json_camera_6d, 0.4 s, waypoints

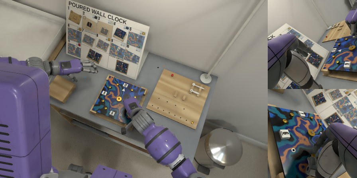R -24 105 1033, -4 32 95, -37 -88 28, 1, tips 17 34 106, 19 56 108, 7 44 68, -10 41 61. L -226 -64 994, 35 25 90, -88 41 23, 96, tips 15 9 124, 21 -102 125, 4 -102 125, -12 -103 122. Base. Camera 1033, 0 -38 -92
{"right": {"position": [-0.024, 0.105, 1.033], "rotation": [-0.927, 0.343, -0.150, -0.373, -0.883, 0.285], "gripper": 0.001, "thumb": [0.017, 0.034, 0.106], "index": [0.019, 0.056, 0.108], "middle": [0.007, 0.044, 0.068], "ring": [-0.010, 0.041, 0.061]}, "left": {"position": [-0.226, -0.064, 0.994], "rotation": [0.314, 0.877, -0.363, -0.882, 0.411, 0.230], "gripper": 0.096, "thumb": [0.015, 0.009, 0.124], "index": [0.021, -0.102, 0.125], "middle": [0.004, -0.102, 0.125], "ring": [-0.012, -0.103, 0.122]}, "base": [0.000, 0.000, 0.000]}

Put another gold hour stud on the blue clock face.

{"right": {"position": [-0.024, 0.107, 1.039], "rotation": [-0.927, 0.343, -0.151, -0.373, -0.883, 0.285], "gripper": 0.000, "thumb": [0.017, 0.035, 0.105], "index": [0.019, 0.054, 0.106], "middle": [0.007, 0.044, 0.068], "ring": [-0.010, 0.041, 0.060]}, "left": {"position": [-0.226, -0.064, 0.994], "rotation": [0.314, 0.877, -0.363, -0.882, 0.411, 0.230], "gripper": 0.096, "thumb": [0.015, 0.008, 0.124], "index": [0.021, -0.102, 0.126], "middle": [0.004, -0.102, 0.125], "ring": [-0.012, -0.103, 0.122]}, "base": [0.000, 0.000, 0.000]}
